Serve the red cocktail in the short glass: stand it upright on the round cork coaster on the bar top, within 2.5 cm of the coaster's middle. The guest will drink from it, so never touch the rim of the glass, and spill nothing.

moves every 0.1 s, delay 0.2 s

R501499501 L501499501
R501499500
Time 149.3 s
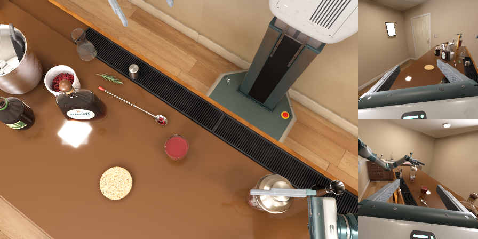C571 R481675385547512413412498452128e492729482 L542681250401514506506495600128e668718285

R501500498
R501501494501500500500
R501503489503501499500
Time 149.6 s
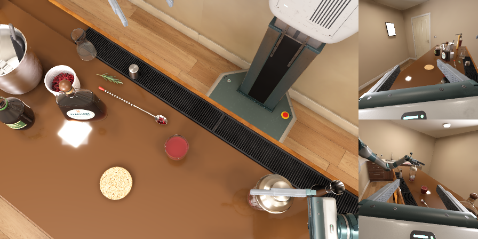C571 R481675385547512413412498452128e492729482 L542681250401514506506495600128e668718285

R501504484504501499500
R501506480505502498500e490496492
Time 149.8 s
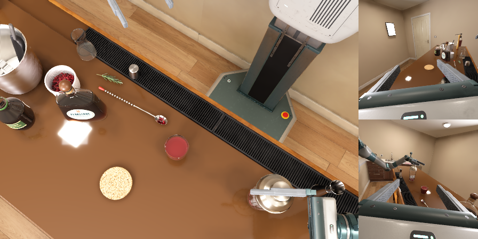C571 R481675383547513413412499452128e491728482 L542681250401514506506495600128e668718285

R500507475506502498500e488496489
R500509471507503498500e487495488
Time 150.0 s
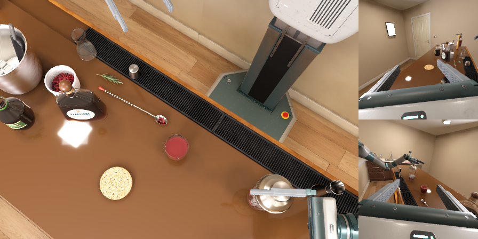C571 R481676380547515413412501453128e489727481 L542681250401514506506495600128e668718285

R501510467507503498500e485492488
R502512465508504498500e483491488
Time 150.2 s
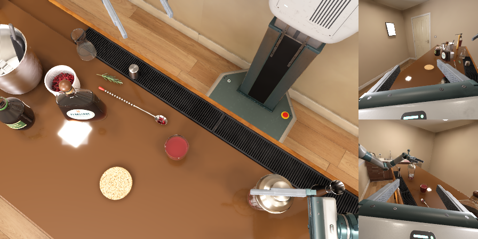C571 R481678375546518413411504454128e487727479 L542681250401514506506495600128e668717285

R503514462509504499500e482490487
R504516461509505499500e481488486
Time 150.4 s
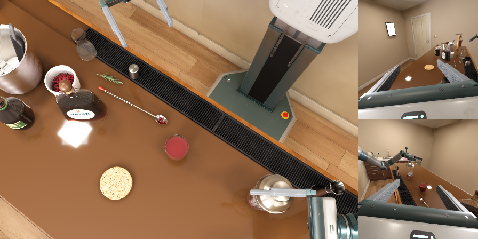C571 R481680368544522413410508456128e484725477 L542681250401514506506495600128e668717285

R504517460509506500500e481487486
R505518460509506501500e480486486
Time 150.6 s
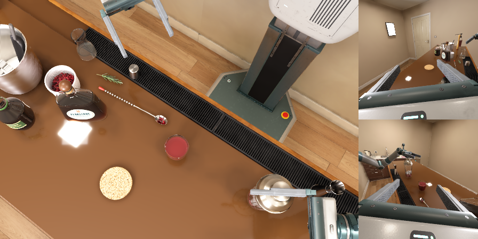C571 R481683361543526413410511459128e481723475 L542681250401514506506495600128e668717285

R506519460509507501500e480484486
R507520462508507502500e480483486
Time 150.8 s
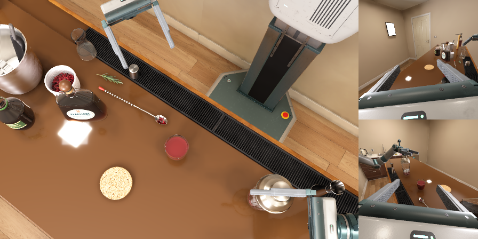C571 R481686356540530414409513462128e479722474 L542681250401514506506495600128e668718285

R508522464507507502500e481482487
R508522466507507503500e480481488
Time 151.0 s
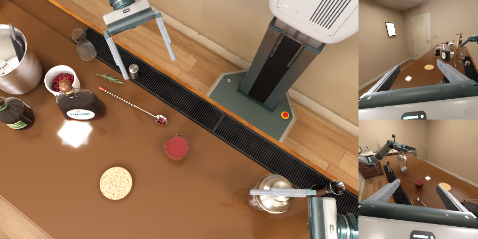C571 R483690347536536414407514467128e474718470 L542681250401514506506495600128e668717285

R508523469506507504500e481480488
R508522472505507505500e482479489
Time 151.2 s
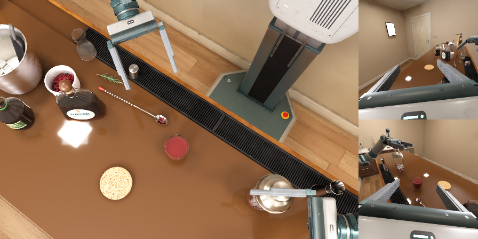C571 R484694340532540414405514471128e471714468 L542681250401514506506495600128e668718285

R508523476504506505500e483479491
R509522479503506505500e484479492
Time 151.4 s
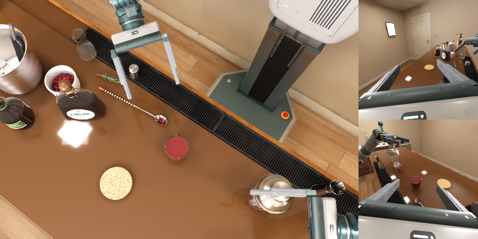C571 R485697336529543415404513475128e469713467 L542681250401514506506495600128e668718285

R509522483502505504500e486479492
R509521486502504504500e486479494
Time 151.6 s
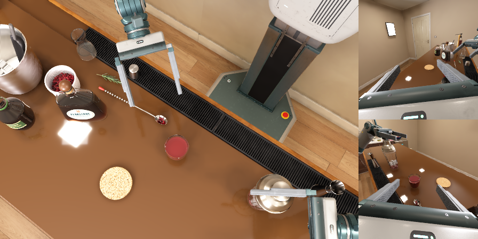C571 R486702332524546415403511479128e466709465 L542681250401514506506495600128e668717285

R509520490501503504500e488479495
R509519493501503504500e488480497
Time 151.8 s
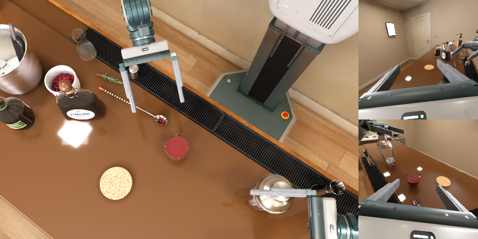C571 R488707328520549415402508482128e462703464 L542681250401514506506495600128e668717285

R509519496500502504500e490481498
R509518499500501504500e491482499
